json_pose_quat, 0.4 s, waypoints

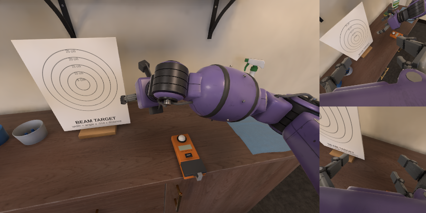R 637 -29 1048, 76 22 -61, 21 -97 -10, 128. L 455 261 1269, 55 -53 -65, -70 -72 0, 128. Camera 205 -16 1318, 80 -15 -58, -18 -98 0
{"right": {"position": [0.637, -0.029, 1.048], "rotation": [0.089, -0.895, -0.072, -0.431], "gripper": 0.128}, "left": {"position": [0.455, 0.261, 1.269], "rotation": [0.156, 0.842, -0.341, 0.389], "gripper": 0.128}}

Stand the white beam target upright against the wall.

{"right": {"position": [0.643, -0.003, 1.049], "rotation": [0.054, -0.878, -0.099, -0.465]}, "left": {"rotation": [0.157, 0.841, -0.341, 0.389]}}
